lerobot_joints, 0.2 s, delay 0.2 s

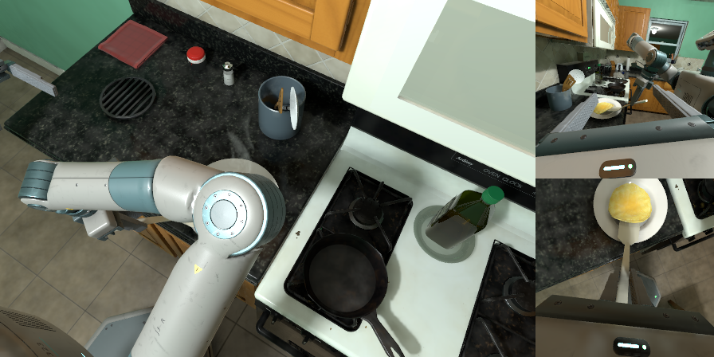R joints 123 7 -94 125 -72 85 144, 402 20 163, 24 -13 -96, -50 -86 -1, 23. L joints 39 44 19 112 -48 90 -8, 452 301 337, 6 -100 -7, -96 -8 25, 128. Torso joints 666. Camera 296 -373 930, 41 23 -88, 51 -86 2
{"right_j1.pos": 123.3, "right_j2.pos": 7.2, "right_j3.pos": -94.1, "right_j4.pos": 124.8, "right_j5.pos": -71.9, "right_j6.pos": 84.9, "right_j7.pos": 144.3, "right_grip.pos": 18, "left_j1.pos": 39.0, "left_j2.pos": 44.3, "left_j3.pos": 19.1, "left_j4.pos": 111.9, "left_j5.pos": -47.6, "left_j6.pos": 89.7, "left_j7.pos": -7.8, "left_grip.pos": 100, "t1.pos": 665.6}

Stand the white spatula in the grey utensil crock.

{"right_j1.pos": 122.6, "right_j2.pos": 5.5, "right_j3.pos": -90.9, "right_j4.pos": 113.7, "right_j5.pos": -62.6, "right_j6.pos": 96.7, "right_j7.pos": 120.1, "right_grip.pos": 0, "left_j1.pos": 39.1, "left_j2.pos": 44.2, "left_j3.pos": 18.9, "left_j4.pos": 111.8, "left_j5.pos": -47.7, "left_j6.pos": 89.7, "left_j7.pos": -7.8, "left_grip.pos": 100, "t1.pos": 665.7}
